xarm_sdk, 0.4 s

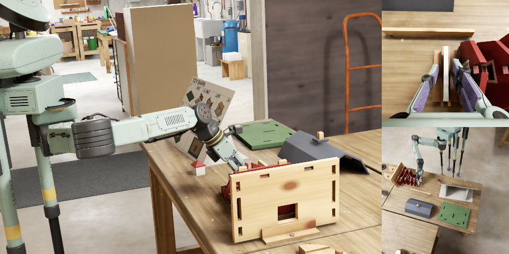R 783 50 66, 53 20 -82, 37 -93 1, 30. Base. Camera 808 -1385 614, -12 96 -26, 99 11 -7
arm.set_servo_cartesian([783.0, 49.9, 65.9, 179.4, -34.7, 22.1])
arm.set_gripper_position(212)
base.move(0.0, 0.0, 0.0)

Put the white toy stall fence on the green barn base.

arm.set_servo_cartesian([783.0, 49.5, 65.7, 179.4, -34.7, 22.1])
arm.set_gripper_position(0)
base.move(0.0, 0.1, 0.0)
